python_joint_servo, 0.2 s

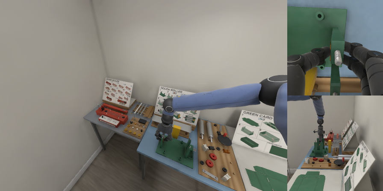R joints 96 10 -117 108 -63 -3 97, 618 82 84, 0 1 -100, 1 100 1, 15, tips 0 -19 176, 15 18 178, -15 19 178. Torso joints 789. Base. Camera 139 34 824, 75 35 -56, 42 -91 0
arm.servo_j([1.675, 0.180, -2.043, 1.893, -1.096, -0.046, 1.685])
arm.gripper.move(0.015)
arm.move_thumb(0.000, -0.019, 0.176)
arm.move_index(0.015, 0.018, 0.178)
arm.move_middle(-0.015, 0.019, 0.178)
torso.move(0.789)
base.move(0.000, 0.000, 0.000)

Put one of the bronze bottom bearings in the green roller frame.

arm.servo_j([1.672, 0.180, -2.044, 1.893, -1.094, -0.051, 1.685])
arm.gripper.move(0.000)
arm.move_thumb(0.000, -0.014, 0.175)
arm.move_index(0.015, 0.014, 0.177)
arm.move_middle(-0.015, 0.015, 0.177)
